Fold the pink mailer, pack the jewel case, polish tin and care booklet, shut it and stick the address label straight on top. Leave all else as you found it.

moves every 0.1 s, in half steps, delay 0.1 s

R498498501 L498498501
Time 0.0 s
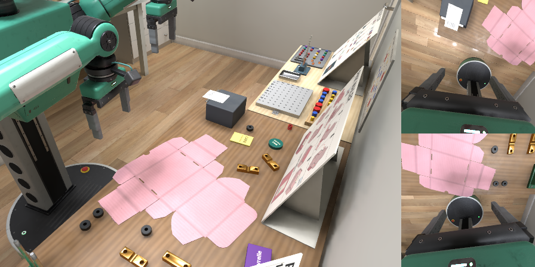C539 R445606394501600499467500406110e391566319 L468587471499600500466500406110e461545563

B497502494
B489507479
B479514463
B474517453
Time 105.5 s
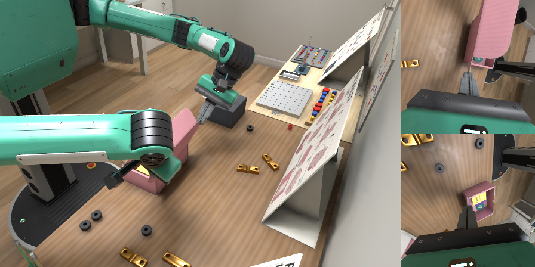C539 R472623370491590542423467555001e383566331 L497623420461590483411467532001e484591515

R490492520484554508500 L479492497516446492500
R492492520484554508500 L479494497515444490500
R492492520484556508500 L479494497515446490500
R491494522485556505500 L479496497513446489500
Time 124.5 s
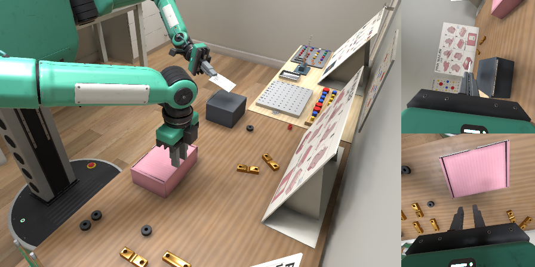C539 R486627383500600500550500587022e401554350 L510618482556522420479597511000e442573605

L470500452499500498500
Re504504503 L443504405e578494440
L433508386499500498500e594502419
L432510386498498496500e599506406
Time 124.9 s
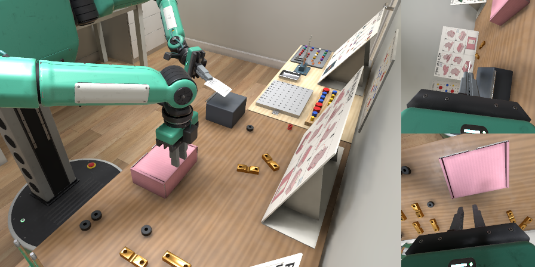C539 R486627383500600500550500587022e401554350 L502620469557521420480597511000e455572594

L433504388e597502389
L432506391498500496500e588508375
L432506391e581512365
L433508390499500498500e570520355
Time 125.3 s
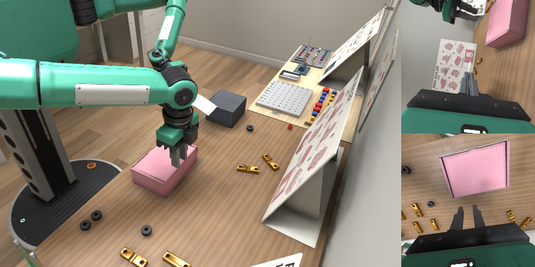C539 R486627383500600500550500587022e401554350 L488622445558518420482598510000e475574568

L433508390498500496500e557524348
L433506390e541532347
L433508390499498498500e529536348
R495498504 L435512394498498496500e515538353
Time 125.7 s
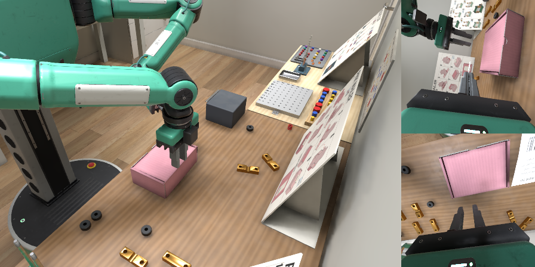C539 R486627383500600500550500587022e401554350 L474624421558517421484598509000e485580535

R487508520500498500500 L448540412497500493500e500552376
R478516537 L467564436497500493500e490562411
R474522548500496500500 L484556468e489550454
R476526547 L494534492e493528486
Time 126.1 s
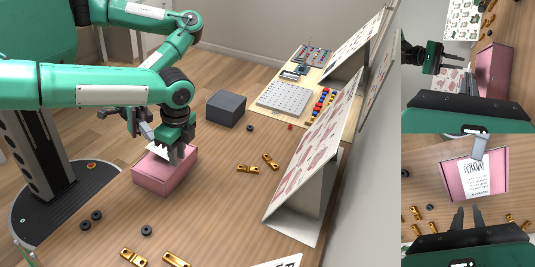C539 R484629387500600500549500587022e401554350 L466632404560513421487599507000e484590516

R479536535 L497516504499502498500e497510499
R484542521500498500500
R489536510 L500498500500500500500
R495524504
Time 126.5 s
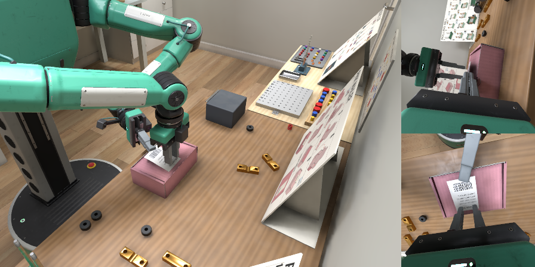C539 R480637395500600500547500588022e402556350 L465637403559512420488599506000e483593514

L499494498
R498506501 L500490500500500500513
hold
hold
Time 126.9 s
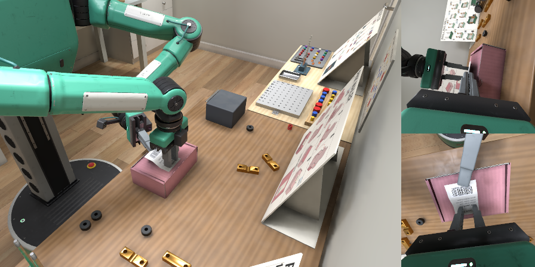C539 R479640395500600500547500588022e402558350 L465636403559512420488599506013e484592514

hold
hold
hold
hold
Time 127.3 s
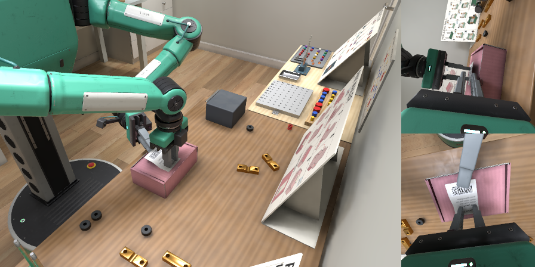C539 R480640395500600500547500588022e402558351 L465636403559512421488599506013e484593514

hold
hold
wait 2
L501500502
hold
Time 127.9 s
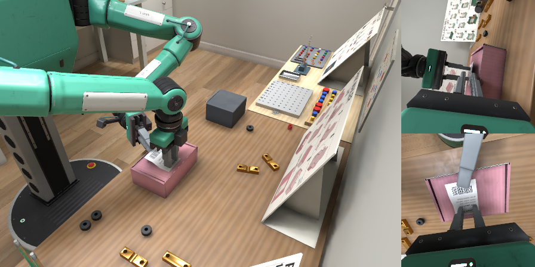C539 R480640395500600500547500588022e402558351 L465636403559512420488599506013e484592514

hold
hold
L495496504
L491496509
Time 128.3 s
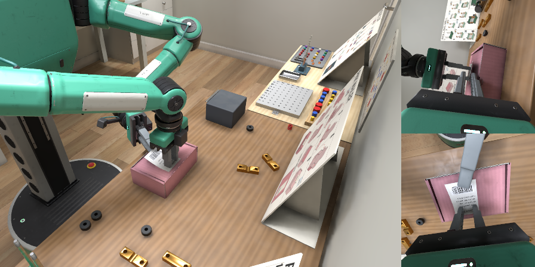C539 R480640395500600500547500588022e402558351 L466636403559512421488599506013e484593515

L484496521
L480492536501502502515
L501480562505506515500e509458573
R496502502 L529468584513510531518e507418625
